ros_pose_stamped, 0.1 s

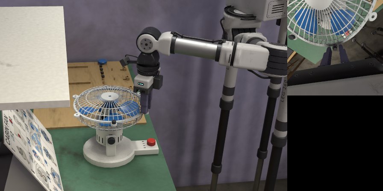R 673 92 207, 0 -1 -100, -77 -64 1, 24. Base. Camera 1358 1205 930, -46 -76 -46, -87 50 4
pose: {position: {x: 0.6732, y: 0.0919, z: 0.2070}, orientation: {x: 0.904, y: -0.427, z: 0.001, w: 0.005}}
gripper: {position: 0.0235}
base: {forward: 0.0000, left: 0.0000, turn_left: 0.000}

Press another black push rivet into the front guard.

pose: {position: {x: 0.6732, y: 0.0919, z: 0.2115}, orientation: {x: 0.904, y: -0.427, z: 0.000, w: 0.005}}
base: {forward: 0.0001, left: 0.0000, turn_left: 0.000}
